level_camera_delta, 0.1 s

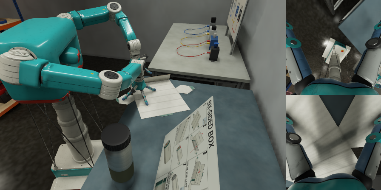R -33 643 829, 1 100 0, -42 0 91, 126, tips 0 -105 99, 105 0 99, 0 105 99, -105 0 99. L -58 603 1041, 2 100 7, 96 0 -28, 126, tips 0 105 99, 104 0 100, 0 -104 100, -105 0 100. Base. Camera 1430, -1 60 80, 100 2 0

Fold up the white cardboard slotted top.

R500504499500500500500t500497495i502500497m500501498r495500492 L502503489500500500500t500500500i501500499m500499499r494500491 B500500500
